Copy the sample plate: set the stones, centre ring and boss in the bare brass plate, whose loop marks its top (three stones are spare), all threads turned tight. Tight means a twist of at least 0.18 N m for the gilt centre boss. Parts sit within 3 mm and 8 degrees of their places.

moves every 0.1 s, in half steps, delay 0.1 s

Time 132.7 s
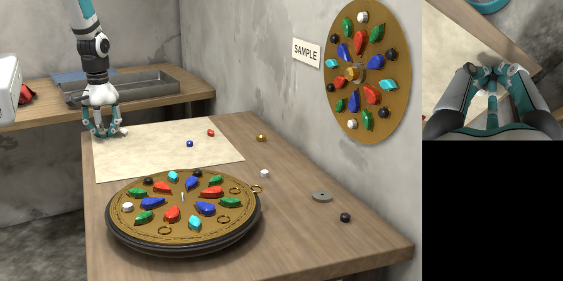C522 R418614546500600500502500600018t500484647i516495647m510514647r490514647l484495647e401459506

Rt500502499i498501499m499498499r501499499l503501498
R498500498t500504497i493502496m496494496r504495496l508502495
R498490498t500506496i492502494m495493494r505493495l509503494
R502476494i492502495m495493495
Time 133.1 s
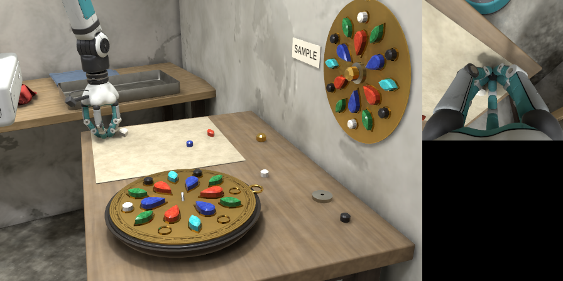C522 R418614546500600500502500600016t500485647i515495648m509513648r490513647l485495647e401459506

R515464476l508503496
R531458453m495494496r504494496
R550458427
R562462407500502500500
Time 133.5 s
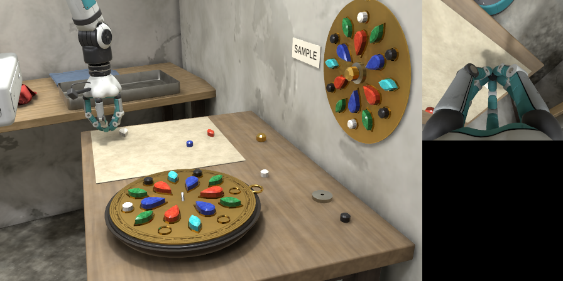C522 R421607541500600500502500600015t500485647i514496647m509512647r491513646l486495647e402453499

R566468397500504500500
R564472393
R562476391498502500500
R561478389
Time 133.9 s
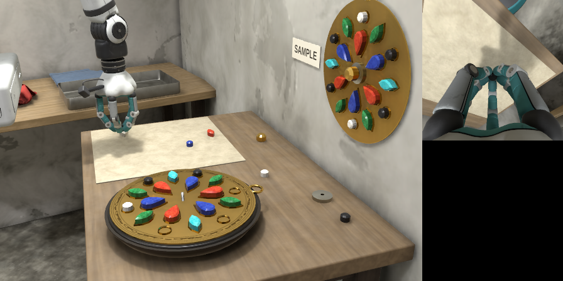C522 R436600520500600501504499600015t500485647i514496647m509512647r491513646l486495647e408446484

R559480387498502498500
R557480385498504498500
R553482383
R551486381498502500500
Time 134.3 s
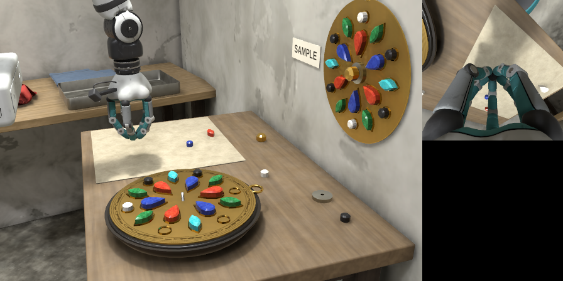C522 R451595492500600501506499600015t500485647i514496647m509512647r491513646l486495647e412441469

R549486381498504500500
R545488379
R543490377498502498500
R541492377498502498500
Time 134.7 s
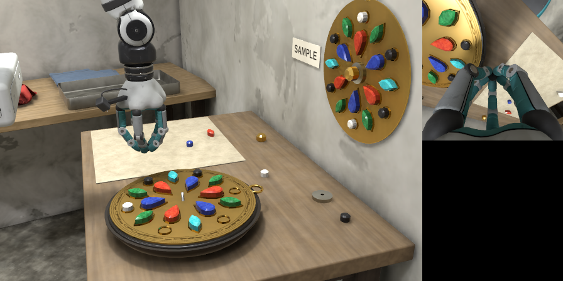C522 R462592466499600501508499600015t500485647i514496647m509512647r491513646l486495647e415440456

R537496377
R533498375498504500500
R531502375
R529506375
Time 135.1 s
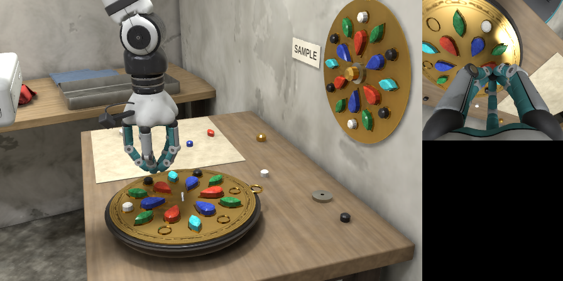C522 R470592439500600501510499599015t500485647i514496647m509512647r491513646l486495647e418441444

R525514379496502498500
R521522386496504500500
R514530408498502500500
R509534436
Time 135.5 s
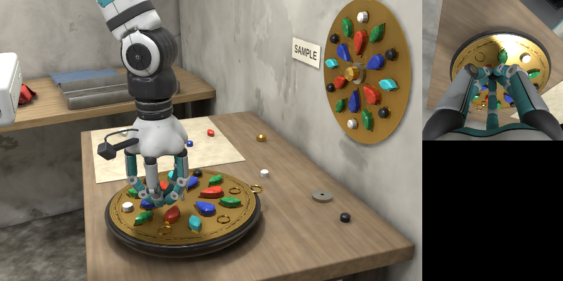C522 R475595416500600501512499599015t500485647i514496647m509512647r491513646l486495647e424446431

R505530464498502500500r504495497
R500522486
R498512496
hold
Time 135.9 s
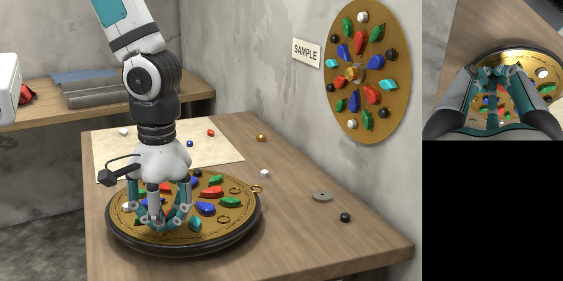C522 R476602406499600500513500599015t500485647i514496647m509512647r491513646l486495647e429451425

hold
R498498502
hold
hold
R498498502
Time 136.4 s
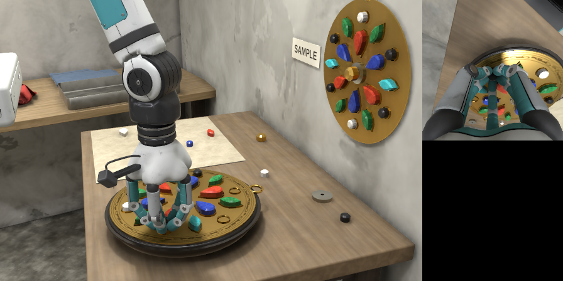C522 R477602406500600500513500599015t500485647i514496647m509512647r491513646l486495647e429451425

hold
hold
hold
R498500500500498500500
R496502500500496500500
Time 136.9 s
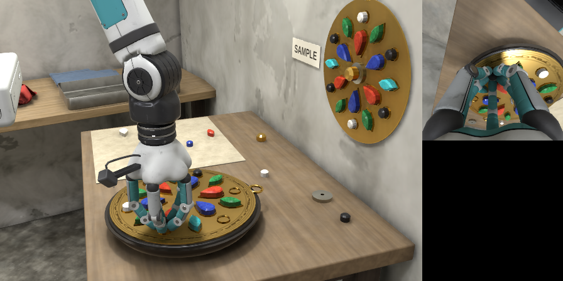C522 R477602407500600500513500599015t500485647i514496647m509512647r491513646l486495647e429451425

R496504500
R498506500t500504498i495501497m497495497r503496498l506502497
R498504500t500501499i498500499m499498499r501499499l502501499
R498502500t500499500i501500500m500501500r500501500l499500500
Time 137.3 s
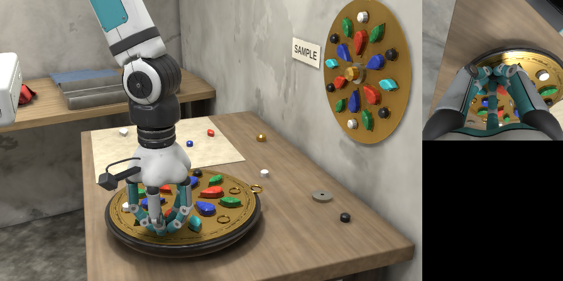C522 R476603407499600500511500599015t500485647i515495647m509513647r490513647l486495647e430452425

hold
Rt500499500i501500500m500501500r499501500l499500500
Rt500499500m501501500l499500500
Rt500497500i503499500m502503500r498502500l497499500
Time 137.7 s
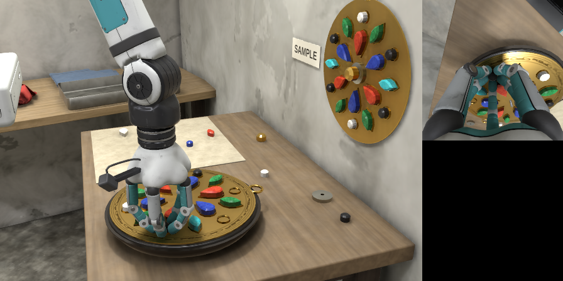C522 R476603407500600500511500599018t500483647i516495647m510514647r490514647l484495647e430452425

Rt500495500i505498500m503504500r497504500l493498500
Rl493498499
Rl496499500
Rl499500500
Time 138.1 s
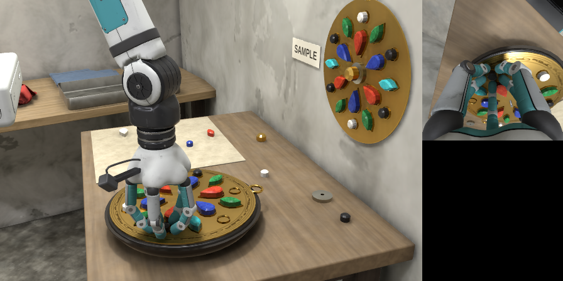C522 R476604407499600500511500599027t500479647i520494647m512517647r487517646l478493647e430452425

R500490500l501500500
R500478500
R514468504
R536466509
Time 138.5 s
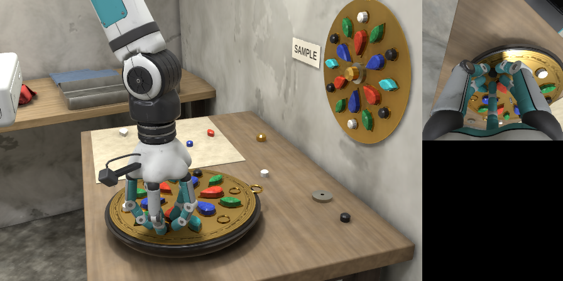C522 R477601406500600500511500599028t500478647i521493647m513518647r487518647l478493647e429451425

R568472516500502498500
R593484524
R605494526500502500500
R607500526500504500500
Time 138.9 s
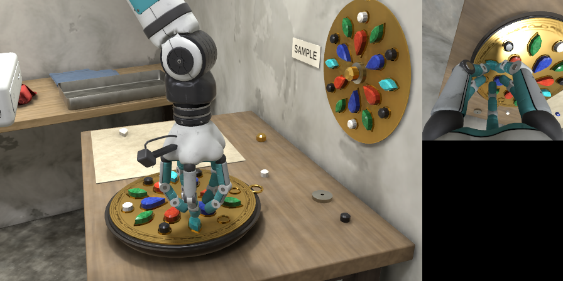C522 R494596411500600500512500599028t500478647i521493647m513518647r487518647l479493647e432452429

R607504526
R607506528500502498500
R605510528500504498500
R605512526
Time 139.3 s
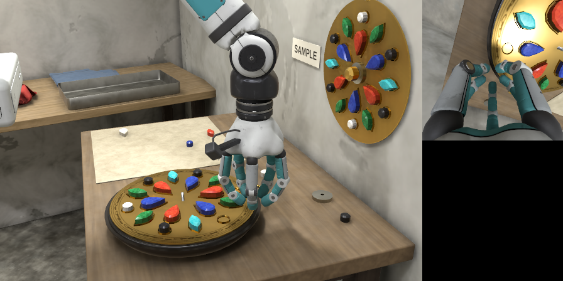C522 R518597417500600500515500599028t500478647i521493647m513518647r487518647l479493647e444463432

R605514526502502498500
R605518526502504498500
R597520524
R590522522500502498500
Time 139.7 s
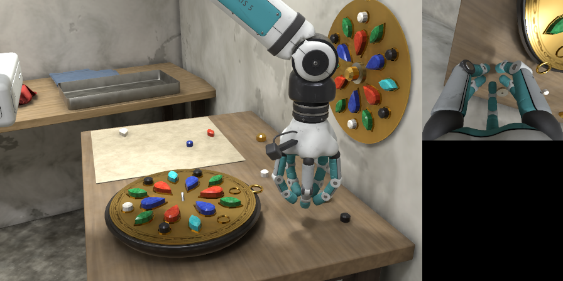C522 R539600423499600500517500599028t500478647i521493647m513518647r487518647l479493647e456481435

R578522520500502498500
R564524515500502498500
R544522511500502498500
R522518506
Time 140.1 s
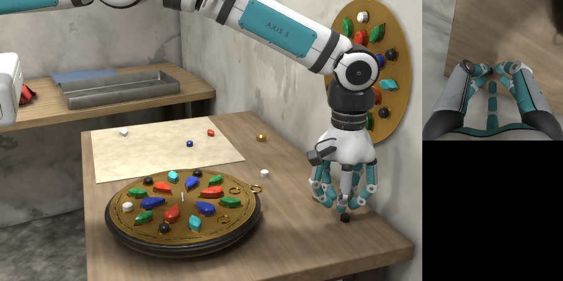C522 R558607428499600500519500598028t500478647i521493647m513518647r487518647l479493647e464504437

R508508502
hold
R498500500
hold
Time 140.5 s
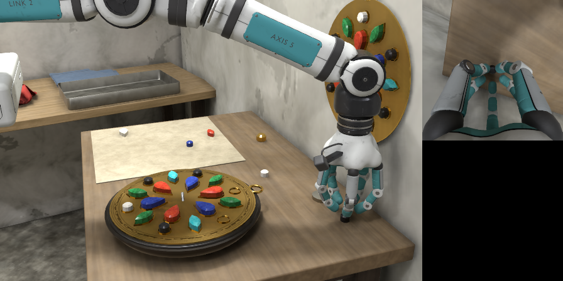C522 R561609428500600500519500598028t500478647i521493647m513518647r487518647l479493647e465512437

hold
R498510500500498498500
R498522500500496498500
R496524500
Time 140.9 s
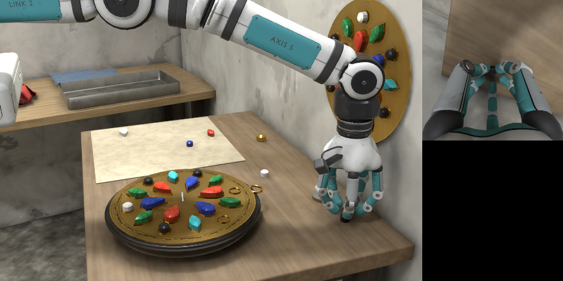C522 R561611428500600500518499598028t500478647i521493647m513518647r487518647l479493647e465512437

R498516500t500502500i498501500m499498500r501499500l502501500
R498508500t500505500i495502500m497495500r503496500l505502500
R498502500t500505500i494502500
Rt500506500i494502500m496495500r503496500l505502500
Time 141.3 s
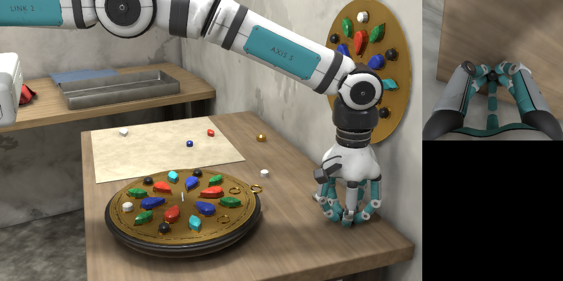C522 R561615428500600501517499598023t500481647i518494647m511515647r488516647l481494647e465516437

R496500500t500506500i494502500m496495500r503496500l505502500
Rt500506500i494502500m496495500r503496500l505501500
Rt500502499i497501498m498497498r501498499l503500499
R498500500t500505496i493502495m495493495r504494496l507502495
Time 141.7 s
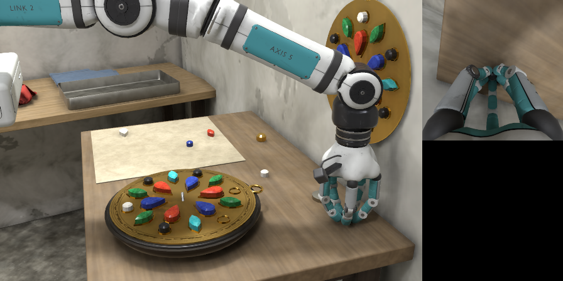C522 R561614428501600501517499598015t500485648i514496648m509513649r490514648l484495648e465516437

R498492500t500506495i492502494m494492494r505493495l509503494
R494478498m495492495r505494496l508503496
R480460496500504500500t500506497
R462452491500508500500i493502496
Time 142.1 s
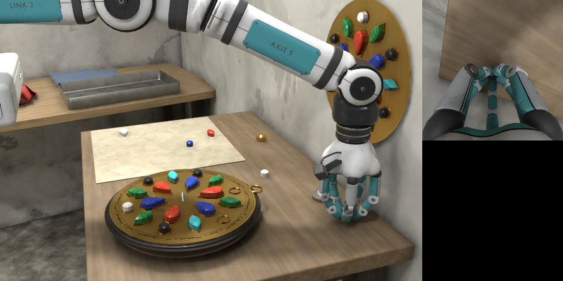C522 R560613428500600501517499598014t500485647i514496647m509512647r490513647l485495647e465513437

R442454487500510500500
R426464484500512502500
R414470482500514502500
R402474478500516500500
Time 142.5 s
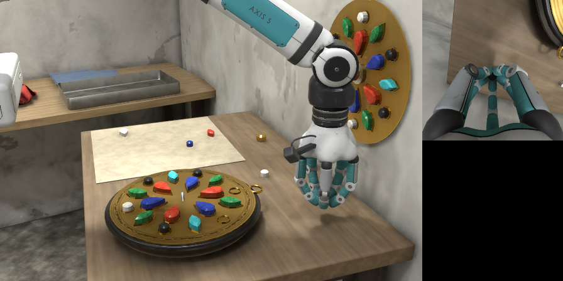C522 R549604425501600500525499597014t500485647i514495647m509512647r491513647l485495647e460491436

R393476476500518500500
R389482475500518502500
R391488476500518504500
R395494476500518502500
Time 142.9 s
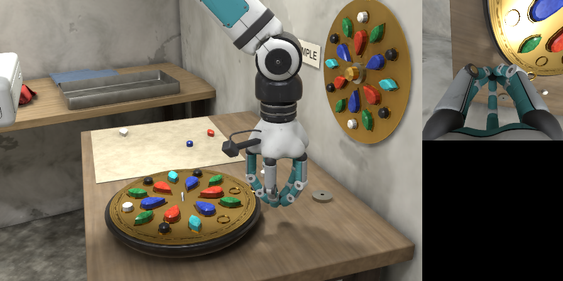C522 R523599419501600500539499592014t500485647i514495647m509512647r491513647l485495647e449470433

R404500478500516502500
R422508484500514502500
R446514489500512502500
R470514493
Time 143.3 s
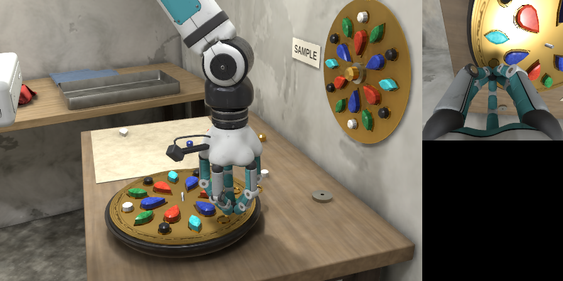C522 R504600415500600500550499587014t500485647i514495647m509512647r491513647l485495647e440460430

R486510498500504502500
R494504500
hold
hold
R498498498498506500500
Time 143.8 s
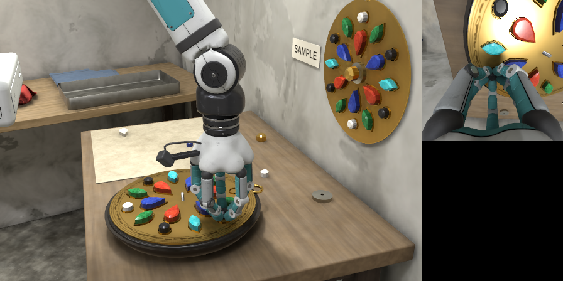C522 R502602414500600500552500585014t500485647i514495647m509512647r491513647l485495647e440460430

R496500498498512500500
R498500500500510498500
R498500500t500504498i495502498m496494497r503495497l506502497
R498500500t500501499i498501499m499498499r501498499l502501499
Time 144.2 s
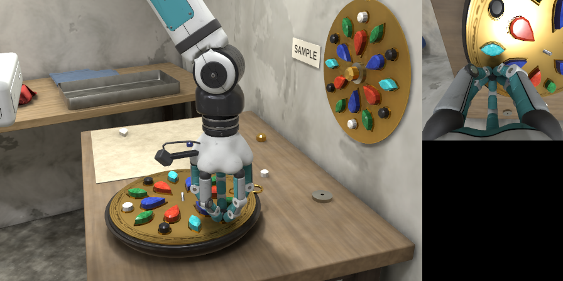C522 R502602414500600500557500582014t500485647i514495647m509512647r491513647l485495647e440459430

R498500500t500499500i501500500m500501500r500501500l499500500
hold
Rt500499500m500501500r499501500l499500500
Ri501500500m501501500l499500500
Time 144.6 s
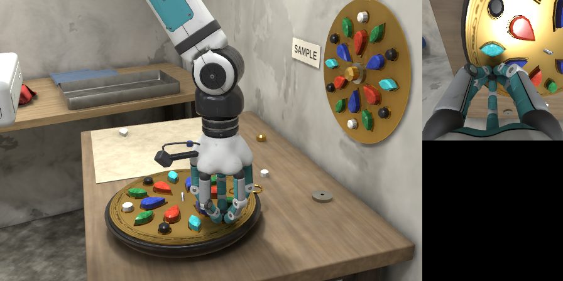C522 R502602414500600500558500582017t500484647i515495647m510513648r490514647l484495647e440460430

Rt500497500i503499500m502502500r498502500l497499500
Rt500494499i505498499m504505499r497504499l495498499
Rt500495500i505498500m503504499
Rt500497500r499502500l498499500
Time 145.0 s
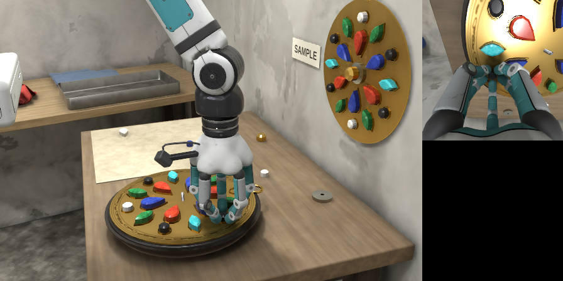C522 R502602414500600500558500582023t500481647i518494647m511515648r488516647l481494647e440460430

R498496500
R498484500
R500472508
R509466528
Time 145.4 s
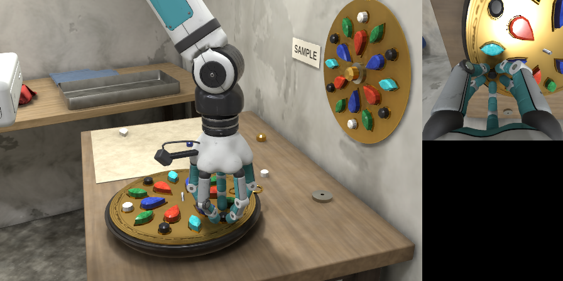C522 R502601414500600500558500582028t500478647i521493647m513518647r487518647l479493647e439459430

R521466554
R534480585500502500500
R542494607500504500500
R545506615500504500500
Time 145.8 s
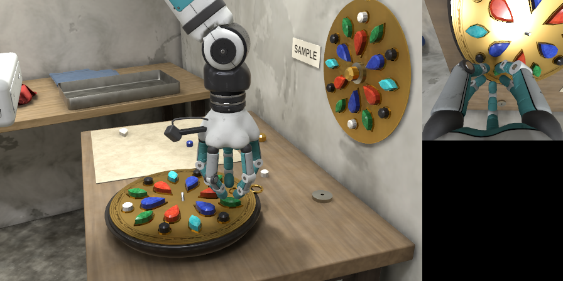C522 R506595426500600500558500581028t500478647i521493647m513518647r487518647l479493647e439457436

R545512615502504500500
R545518613502504500500
R546522611
R542528607502504498500
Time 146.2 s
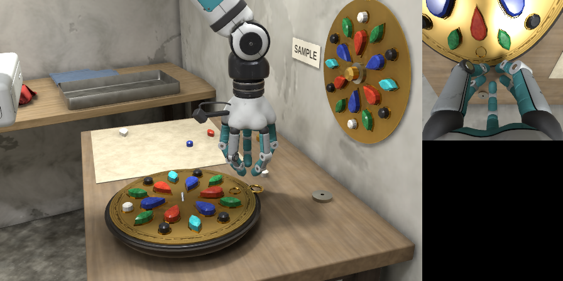C522 R517598452500600499561501579028t500478647i521493647m513518647r487518647l479493647e445463449

R538530597502504498500
R530532577
R523530555502502498500
R511524528
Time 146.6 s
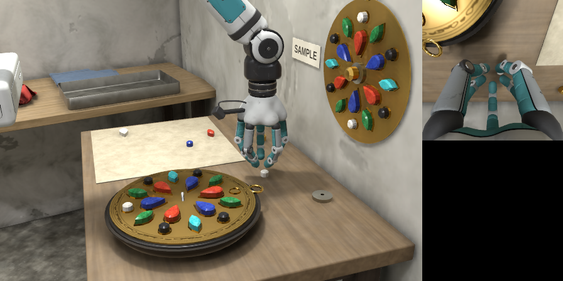C522 R524604472500600500562501578028t500478647i521493647m513518647r487518647l479493647e451473460

R504516510
R500506502500500500500
hold
hold
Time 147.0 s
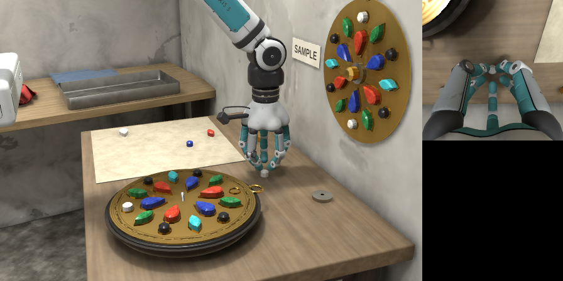C522 R527609478500600500563500577028t500478647i521493647m513518647r487518647l479493647e453477462

hold
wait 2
R500498496
hold
hold
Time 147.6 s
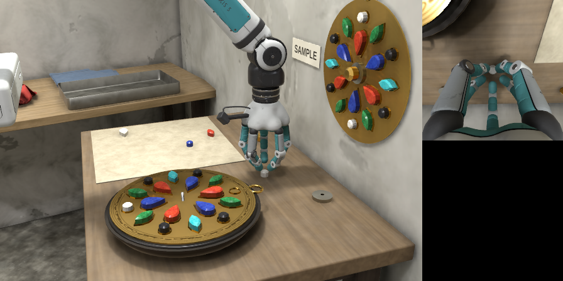C522 R527609477500600500563500577028t500478647i521493647m513518647r487518647l479493647e453477462

R498510500500502500500
R498524500
R498524498
R498518498t500502500i498501500m499498500r501498500l503501500
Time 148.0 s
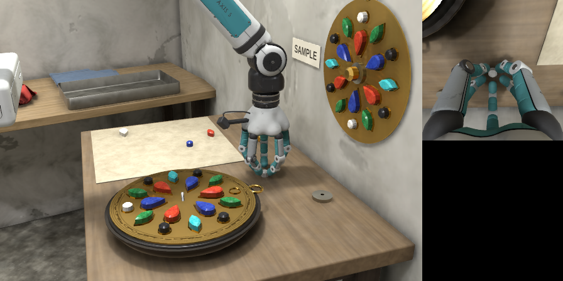C522 R527612477500600500564500577028t500478647i521493647m513518647r487518647l479493647e454479462

R498510498t500505500i495502500m497495500r503496500l506502500
Rt500505500i495502500r503496500
R498500500t500505500i494502500m496495500r503495500l506502500
Rt500505500i494502500m496495500r503495500l506502500
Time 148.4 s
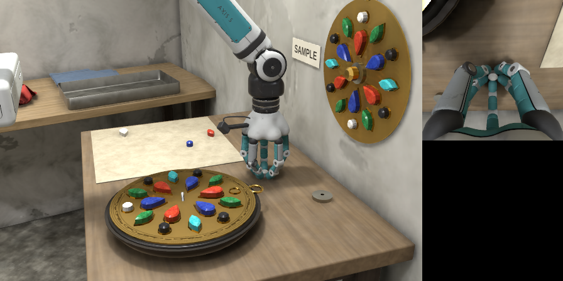C522 R527615477500600500564500577019t500483647i517495647m511514647r490515647l484495647e455481462

Rt500505500i494502500m496495500r503495500l502501500
R498500498t500502499i496501498m497497498r502497498l504502498
R498500498t500505497i492503495m495493495r505494495l509503495
R498492498t500505496i491503494m495493494r506493494l510504494
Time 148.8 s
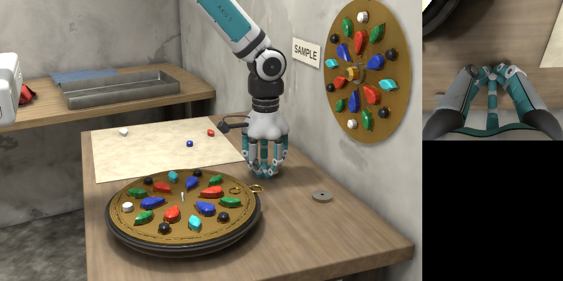C522 R527614477500600500564500577015t500485648i515495648m509513648r490513648l485495648e455481462

R496478496l509503495
R490462486i492503495r504494496
R485452470500496500500
R471450445500494500500
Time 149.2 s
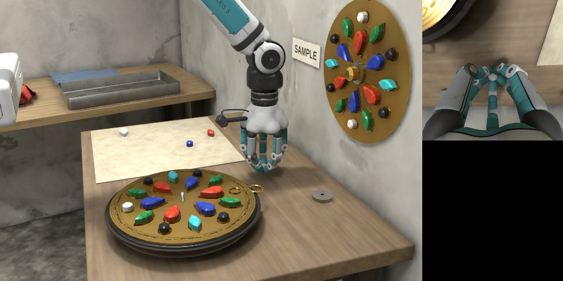C522 R526609475500600500564500577014t500485646i514495647m509512647r491513647l486495647e453477461

R462452425500492500500
R456458415500492500500
R454468411500492500500
R454478411500490502500
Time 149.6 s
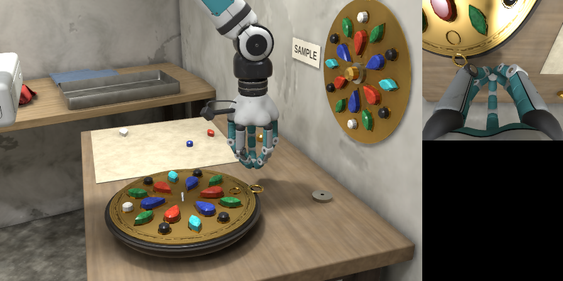C522 R518599459501600500559500581014t500485646i515495647m509512647r491513647l486495647e447465453

R456488415500492502500
R464504431500494500500
R473518451500494500500
R485520474
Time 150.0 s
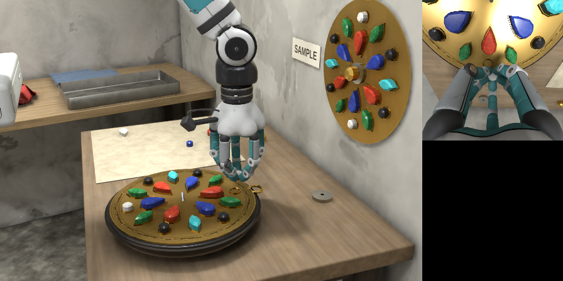C522 R509598442501600501554499584014t500485646i515495647m509512647r491513647l486495647e442459444

R494516490498496500500
R498508498498498500500
hold
hold
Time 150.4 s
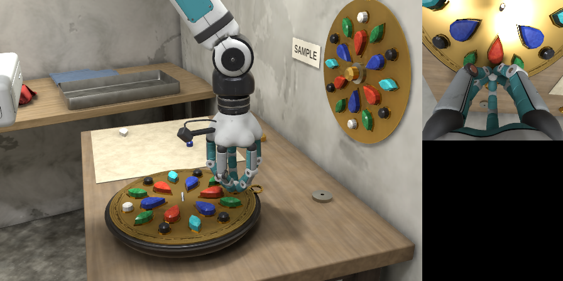C522 R508602440500600500552500585014t500485646i515495647m509512647r491513647l486495647e443460443

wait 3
R498498500
Rt500504498m496493496l509504495
hold
hold
R498500500
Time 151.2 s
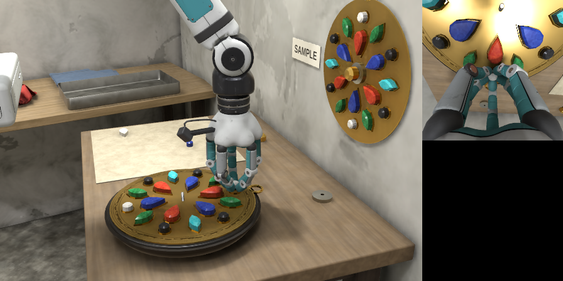C522 R508602440500600500552500585014t500485646i515495647m509512647r491513647l486495647e443460443

R498502500
R498504500
R498506498t500503498i494502497m497495497r503495497l507503496
R498506498t500501500i498501499m499498499r501498499l502501499
